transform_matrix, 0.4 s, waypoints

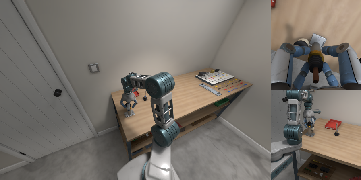R 535 3 968, 0 1 -100, -95 32 0, 46, tips 0 -33 157, 33 0 157, 0 33 157, -33 0 157. Base. Camera 21 133 1573, 73 -27 -62, -35 -94 0
matrix: -0.317 -0.949 -0.001 0.535 -0.949 0.317 0.006 0.003 -0.005 0.003 -1.000 0.968; gripper: 0.046; thumb: 0.000 -0.033 0.157; index: 0.033 0.000 0.157; middle: 0.000 0.033 0.157; ring: -0.033 0.000 0.157
base: 0.000 0.000 0.000

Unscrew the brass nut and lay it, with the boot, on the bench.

matrix: -0.430 -0.903 0.000 0.535 -0.903 0.430 0.006 0.003 -0.005 0.003 -1.000 0.968; gripper: 0.049; thumb: 0.000 -0.034 0.158; index: 0.034 0.000 0.157
